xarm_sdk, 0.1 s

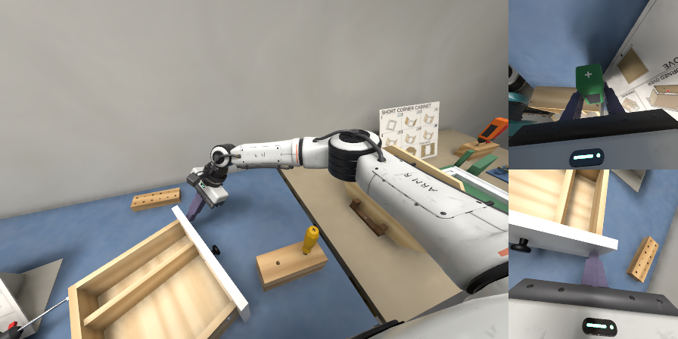R 534 75 85, -1 55 -84, 87 42 26, 0. L 337 486 61, 20 -71 -67, 89 42 -18, 42. Base. Camera 152 -25 566, 73 -23 -64, -30 -95 0
right.set_servo_cartesian([534.4, 75.2, 84.7, 162.8, -28.6, 124.4])
right.set_gripper_position(0)
left.set_servo_cartesian([337.1, 485.8, 60.6, -164.9, 45.9, 126.2])
left.set_gripper_position(277)
base.move(0.0, 0.0, 0.0)

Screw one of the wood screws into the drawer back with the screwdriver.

right.set_servo_cartesian([527.1, 84.7, 86.6, 162.5, -30.0, 125.3])
right.set_gripper_position(2)
left.set_servo_cartesian([341.6, 474.0, 62.4, -165.2, 47.0, 125.4])
left.set_gripper_position(210)
base.move(0.1, -0.1, 0.0)
